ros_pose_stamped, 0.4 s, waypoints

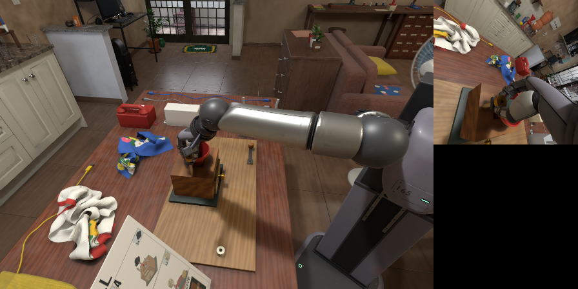R 433 -491 1058, 0 1 -100, -1 -100 -1, 17, tips 11 25 104, 20 55 105, 5 54 104, -8 35 47. Base. Camera 713 -104 1501, -54 -54 -65, -70 72 -1
pose: {position: {x: 0.4333, y: -0.4908, z: 1.0582}, orientation: {x: -1.000, y: 0.006, z: 0.001, w: 0.007}}
gripper: {position: 0.0168}
thumb: {thumb_x: 0.0113, thumb_y: 0.0255, thumb_z: 0.1039}
index: {index_x: 0.0200, index_y: 0.0552, index_z: 0.1048}
middle: {middle_x: 0.0048, middle_y: 0.0544, middle_z: 0.1044}
ring: {ring_x: -0.0082, ring_y: 0.0353, ring_z: 0.0471}
base: {forward: 0.0000, left: 0.0000, turn_left: 0.000}

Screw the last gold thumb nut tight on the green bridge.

pose: {position: {x: 0.4351, y: -0.4919, z: 1.0600}, orientation: {x: -0.897, y: 0.442, z: 0.006, w: 0.000}}
gripper: {position: 0.0016}
thumb: {thumb_x: 0.0169, thumb_y: 0.0514, thumb_z: 0.0930}
index: {index_x: 0.0182, index_y: 0.0415, index_z: 0.0999}
middle: {middle_x: 0.0048, middle_y: 0.0435, middle_z: 0.0994}
ring: {ring_x: -0.0092, ring_y: 0.0363, ring_z: 0.0471}
